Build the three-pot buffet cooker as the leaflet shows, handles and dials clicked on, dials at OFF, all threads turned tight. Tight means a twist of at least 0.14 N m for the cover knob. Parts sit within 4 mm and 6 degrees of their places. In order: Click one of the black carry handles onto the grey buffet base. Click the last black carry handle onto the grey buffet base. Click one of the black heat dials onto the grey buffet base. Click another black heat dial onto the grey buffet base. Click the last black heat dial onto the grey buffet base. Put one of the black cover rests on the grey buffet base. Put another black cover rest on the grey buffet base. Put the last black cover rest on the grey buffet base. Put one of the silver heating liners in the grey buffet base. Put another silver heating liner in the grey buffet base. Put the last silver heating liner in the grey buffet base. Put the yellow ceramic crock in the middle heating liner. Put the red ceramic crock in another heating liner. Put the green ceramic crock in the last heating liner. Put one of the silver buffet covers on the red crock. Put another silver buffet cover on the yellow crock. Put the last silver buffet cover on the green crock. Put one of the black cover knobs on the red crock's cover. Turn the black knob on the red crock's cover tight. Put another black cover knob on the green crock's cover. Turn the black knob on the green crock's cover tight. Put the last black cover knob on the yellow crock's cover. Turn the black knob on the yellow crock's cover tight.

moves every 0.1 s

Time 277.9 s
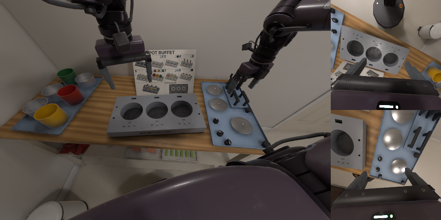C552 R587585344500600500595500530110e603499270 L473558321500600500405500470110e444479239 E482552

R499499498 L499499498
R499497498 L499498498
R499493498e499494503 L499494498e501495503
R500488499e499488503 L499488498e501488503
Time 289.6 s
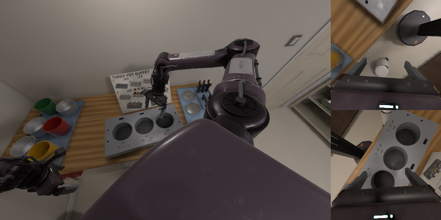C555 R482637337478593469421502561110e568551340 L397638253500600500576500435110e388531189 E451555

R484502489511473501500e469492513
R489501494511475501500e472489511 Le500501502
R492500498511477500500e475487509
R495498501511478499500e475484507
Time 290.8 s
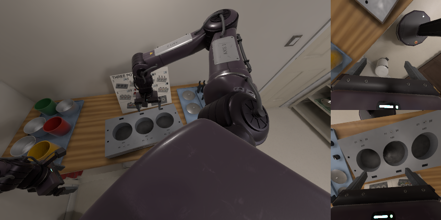C555 R477635342500600499401500486110e545534346 L398638253500600500576500435110e388531189 E451555

R501498502e494496500
R501499500
hold
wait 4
R501499498
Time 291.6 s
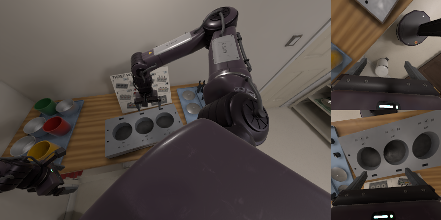C555 R477634343500600500401500485110e544533346 L398638253500600500576500435110e389531189 E451555

hold
hold
R506502506501499500460
R512506515501499500460e512513501
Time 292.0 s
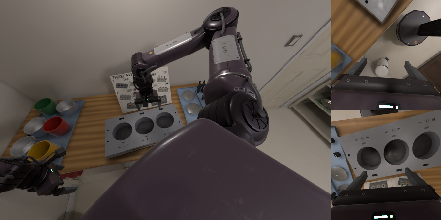C555 R479635344500600500401500484110e545534346 L398638253500600500576500435110e389531189 E451555

R519512526501500501460
R526516535502500501500e521517498
R532518541503500501500e524520496
R537519543503500500460e523518495
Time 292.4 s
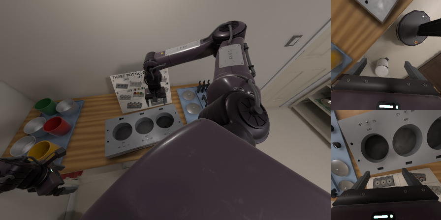C555 R489642359499600503401500484086e556542345 L398638253500600500576500435110e389531189 E451555

R539519541503500500460e522516494
R541519539503500501463
R544521536504500501500
R545522532504500501500
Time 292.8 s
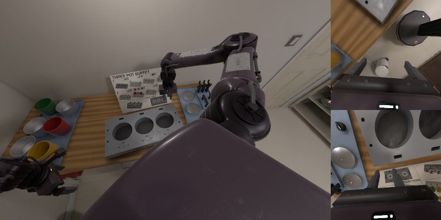C555 R508651377499600507401500484034e567548341 L398638253500600500576500435110e388531189 E451555

R547524527503500500500
R549524525503500500500
R551521522504500501500
R553516519504500501500
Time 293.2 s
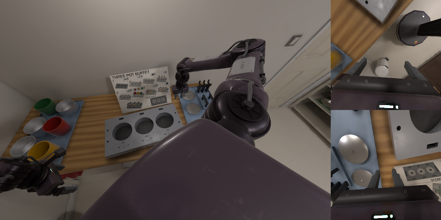C556 R529662389498599511401500483034e574551337 L397638253500600500576500435110e388531189 E451555

R557509514504500501500
R559502510504500501500
R560496506503500500500
R559492503503500500500
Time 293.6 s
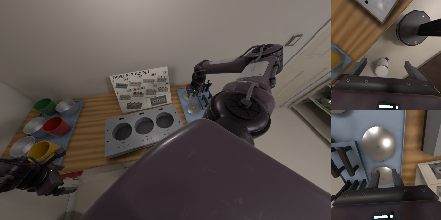C555 R555664395497599516401500483034e584551329 L397638253500600500576500435110e388531189 E451555

R555493500503500501500
R550495498503500501500
R541500497
R532505496501501500500
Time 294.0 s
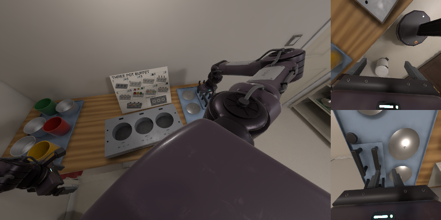C555 R578663395496598520401499483034e592550321 L397638253500600500576500435110e388531189 E451555

R519509497
R509510497501500500500
R503505498
hold
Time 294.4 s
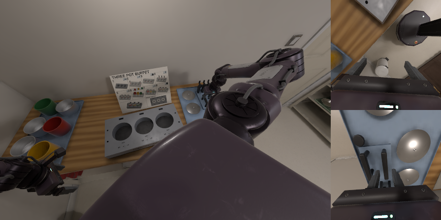C555 R583667394496598520401500484034e591550321 L397638253500600500576500435110e388531189 E451555

hold
hold
hold
R499499499
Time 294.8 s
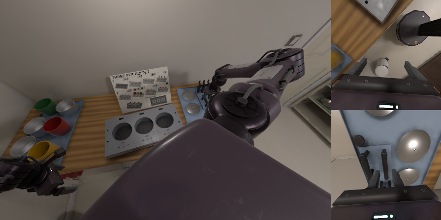C555 R583667394496598521401500484034e592550322 L397638253500600500576500435110e388531189 E451555

hold
hold
hold
R500498498
hold
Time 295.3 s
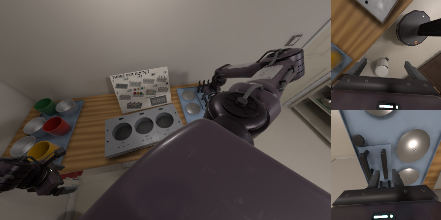C555 R583667394496598521401500484034e592550322 L397638253500600500576500435110e388531189 E451555

hold
hold
R501508498
R502516498e488500514
R501516498e486500515
